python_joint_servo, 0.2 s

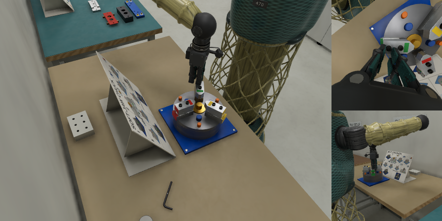R joints 102 40 64 131 85 70 -15, 520 -81 169, 0 0 -100, 97 26 0, 17. Torso joints 795. Base. Camera 1197 246 832, -53 -37 -76, -58 81 1
arm.servo_j([1.782, 0.700, 1.116, 2.294, 1.477, 1.229, -0.258])
arm.gripper.move(0.017)
torso.move(0.795)
base.move(0.000, 0.000, 0.000)

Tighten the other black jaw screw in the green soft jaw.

arm.servo_j([1.790, 0.694, 1.110, 2.285, 1.485, 1.221, -0.513])
torso.move(0.794)
